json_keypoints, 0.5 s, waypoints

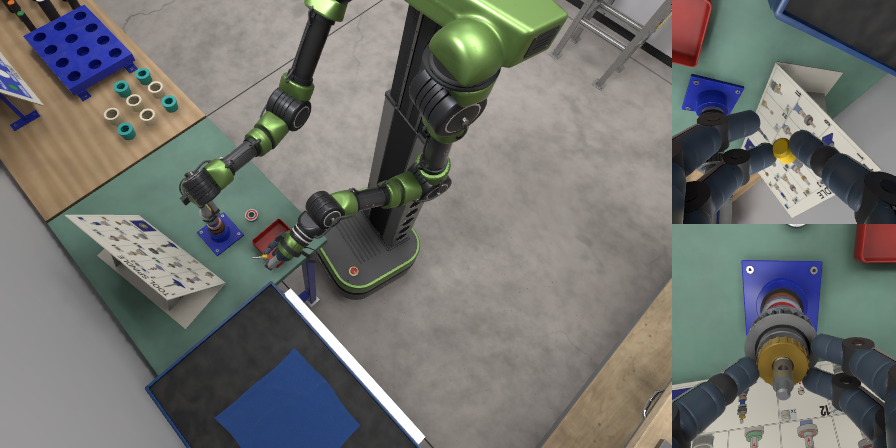R 620 -86 1050, 0 2 -100, -31 95 1, 29, tips 0 -24 144, 12 26 147, -12 19 145. L 525 183 1130, 51 -27 -82, 75 61 26, 12, tips 0 12 146, 12 -24 147, -12 -11 147. Base. Camera 591 596 2257, -23 -33 -92, -86 51 3
{"right": {"points": [619.3, -88.2, 1170.3, 627.4, -109.7, 1050.0, 612.1, -63.0, 1050.7], "thumb": [0.0, -24.0, 144.2], "index": [11.5, 25.8, 146.9], "middle": [-11.5, 18.6, 145.5]}, "left": {"points": [464.5, 215.4, 1228.6, 537.4, 192.4, 1134.6, 513.1, 172.7, 1126.2], "thumb": [0.0, 12.0, 145.8], "index": [11.5, -23.7, 146.6], "middle": [-11.5, -11.1, 147.5]}, "base": [0.0, 0.0, 0.000]}

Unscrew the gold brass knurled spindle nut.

{"right": {"points": [618.2, -87.9, 1172.1, 616.5, -111.1, 1052.0, 620.9, -63.8, 1052.2], "thumb": [0.0, -22.4, 144.1], "index": [11.5, 25.3, 146.8], "middle": [-11.5, 18.0, 145.1]}, "left": {"points": [463.9, 215.5, 1228.8, 532.2, 188.6, 1133.3, 517.2, 176.4, 1128.1], "thumb": [0.0, 4.4, 142.9], "index": [11.5, -24.4, 147.1], "middle": [-11.5, 0.5, 143.1]}, "base": [0.0, -0.1, 0.000]}
